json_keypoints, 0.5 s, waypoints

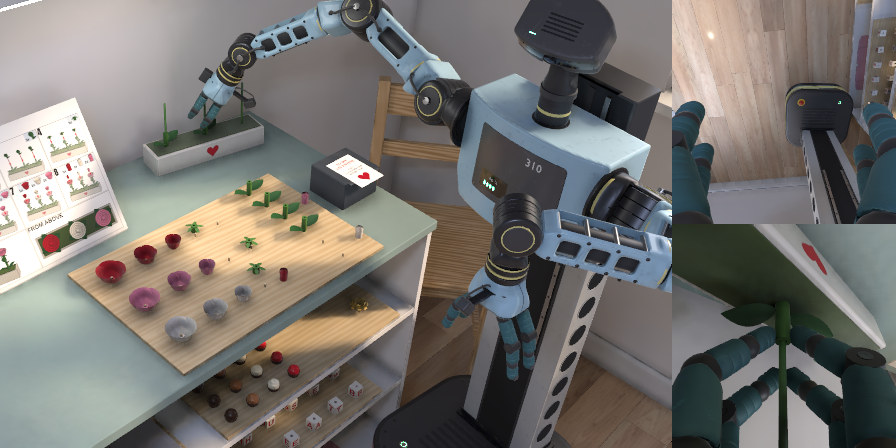R 285 -805 902, 34 -37 -87, 75 66 1, 8, tips 19 -13 131, 19 11 132, -19 7 130, -19 -7 130. L 447 233 1087, 0 0 -100, 0 -100 0, 112, tips 19 66 131, 19 -66 131, -19 -66 131, -19 66 131. Base. Camera 1291 760 2012, -55 -57 -61, -76 64 8
{"right": {"points": [244.3, -761.1, 1006.3, 274.2, -814.5, 902.2, 294.9, -796.4, 902.5], "thumb": [18.6, -12.5, 131.0], "index": [18.6, 11.2, 131.5], "middle": [-18.6, 6.6, 130.4], "ring": [-18.6, -7.1, 130.3]}, "left": {"points": [447.4, 232.7, 1206.8, 447.1, 167.0, 1086.8, 447.0, 298.7, 1086.9], "thumb": [18.6, 66.1, 131.0], "index": [18.6, -66.1, 131.0], "middle": [-18.6, -66.1, 131.0], "ring": [-18.6, 66.1, 131.0]}, "base": [0.0, 0.0, 0.000]}

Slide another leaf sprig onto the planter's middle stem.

{"right": {"points": [243.9, -761.1, 1006.4, 267.0, -820.8, 902.2, 302.0, -790.1, 902.8], "thumb": [18.6, -21.9, 130.8], "index": [18.6, 21.1, 131.0], "middle": [-18.6, 19.2, 130.6], "ring": [-18.6, -19.2, 130.6]}, "left": {"points": [447.1, 233.1, 1206.9, 446.9, 167.3, 1086.9, 446.9, 299.0, 1086.9]}, "base": [0.0, -0.1, 0.000]}
